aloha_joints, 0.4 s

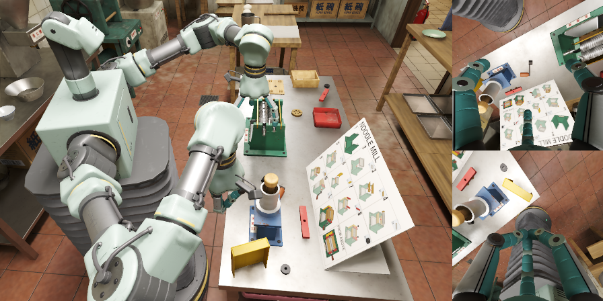R joints 120 65 -89 123 -114 134 4, 350 -318 313, 0 0 -100, -99 -14 0, 0, tips 0 -8 146, 6 4 146, -7 4 146. L joints 109 11 -86 83 -115 124 111, 491 3 313, 0 0 -100, 16 99 0, 135, tips 0 76 146, 65 -38 146, -65 -37 146. Torso joints 368. Base. Camera 313 -703 853, 9 72 -69, 99 -15 -3
[1.910, 0.198, -1.503, 1.448, -2.009, 2.158, 1.946, 0.95, 0.000, 0.076, 0.146, 0.065, -0.038, 0.146, -0.065, -0.037, 0.146, 2.087, 1.140, -1.554, 2.146, -1.985, 2.342, 0.068, 0.00, 0.000, -0.008, 0.146, 0.006, 0.004, 0.146, -0.007, 0.004, 0.146, 0.368, 0.000, 0.000, 0.000]

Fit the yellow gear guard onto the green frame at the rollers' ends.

[1.910, 0.201, -1.503, 1.449, -2.009, 2.158, 1.944, 0.96, 0.000, 0.076, 0.146, 0.065, -0.037, 0.146, -0.066, -0.038, 0.146, 2.086, 1.137, -1.553, 2.146, -1.984, 2.341, 0.071, 0.00, 0.000, -0.005, 0.144, 0.002, 0.002, 0.144, -0.004, 0.002, 0.145, 0.368, -0.017, -0.115, 0.073]
